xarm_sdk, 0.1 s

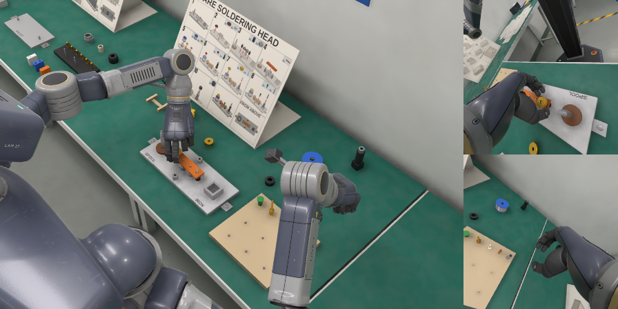R 478 -396 191, 0 0 -100, 97 -26 0, 30, tips 15 24 124, 24 69 125, 6 69 125, -10 40 66, -22 39 59. L 536 59 56, -1 0 -100, 84 54 -1, 36, tips 14 -21 124, 24 -73 125, 7 -72 125, -10 -41 62, -21 -39 56. Base. Camera -175 -587 1097, 56 37 -74, 54 -84 0
right.set_servo_cartesian([477.9, -395.7, 191.4, -179.8, -0.1, 75.0])
right.set_gripper_position(265)
right.move_thumb(15.1, 24.3, 124.1)
right.move_index(24.1, 69.2, 125.5)
right.move_middle(5.9, 69.2, 125.3)
right.move_ring(-9.8, 40.3, 65.9)
right.move_little(-21.7, 39.0, 59.4)
left.set_servo_cartesian([536.1, 58.6, 56.3, -179.6, -0.5, 122.6])
left.set_gripper_position(320)
left.move_thumb(14.2, -21.2, 124.1)
left.move_index(23.8, -73.0, 125.0)
left.move_middle(7.2, -71.8, 125.5)
left.move_ring(-9.8, -40.9, 62.2)
left.move_little(-21.3, -39.4, 56.3)
base.move(0.0, 0.0, 0.0)

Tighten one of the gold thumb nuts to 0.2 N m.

right.set_servo_cartesian([477.8, -395.1, 191.7, -179.8, -0.1, 75.0])
right.set_gripper_position(268)
right.move_thumb(14.4, 24.3, 124.1)
right.move_index(24.4, 69.8, 125.4)
right.move_middle(5.9, 69.7, 125.2)
right.move_ring(-9.9, 40.4, 65.7)
right.move_little(-21.5, 39.0, 59.4)
left.set_servo_cartesian([537.5, 57.8, 55.6, -179.6, -0.4, 122.8])
left.set_gripper_position(294)
left.move_thumb(14.4, -22.7, 124.8)
left.move_index(23.8, -71.0, 125.0)
left.move_middle(6.9, -71.4, 125.5)
left.move_ring(-9.9, -40.8, 63.3)
left.move_little(-21.3, -39.4, 58.4)
base.move(0.0, 0.1, 0.0)
